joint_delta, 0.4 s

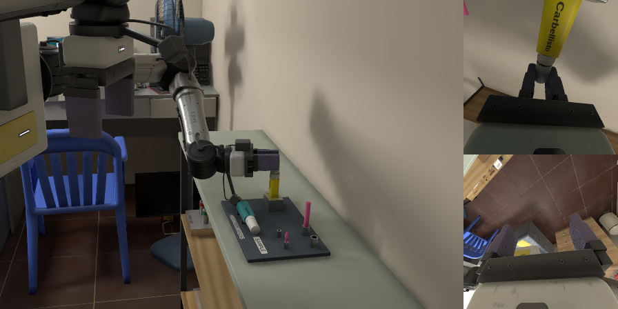R joints 131 52 -101 119 -57 97 -113, 388 -225 1196, 0 0 -100, 0 -100 0, 94. L joints 85 59 -121 118 -32 -77 -59, 568 322 956, 99 13 5, -13 99 -1, 21. Torso joints 291. Base. Camera 653 -808 1377, -15 93 -34, 98 18 4

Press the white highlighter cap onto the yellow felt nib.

R501501500501501501500500 L488494499492492495504480 B500500500
